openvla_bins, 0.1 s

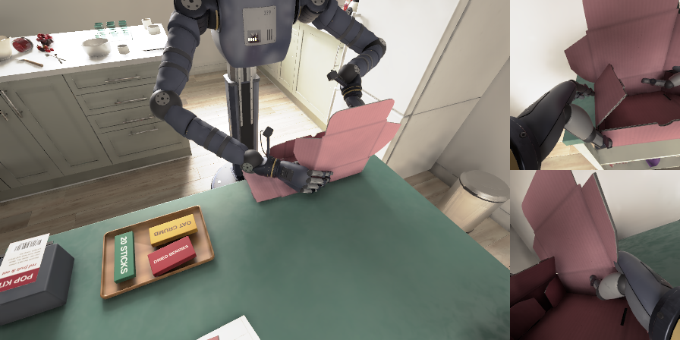R 207 8 719, 91 3 41, 37 40 -84, 0, tips 20 52 117, 21 64 127, 4 58 126, -13 53 123, -28 54 109. L 314 -107 802, -27 91 31, -54 -41 73, 96, tips 16 12 122, 19 -98 126, 4 -107 125, -12 -107 122, -28 -104 102. Base. Camera 1419, 0 -72 -70

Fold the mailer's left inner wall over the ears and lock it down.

128 128 128 128 128 128 0 130 126 130 128 127 128 128 127 127 128 127 127 128 128 128 129 130 131 130 127 129 225 128 128 128 128 128 128 128 128 128 128 128 128 128 128 128 128 128 128
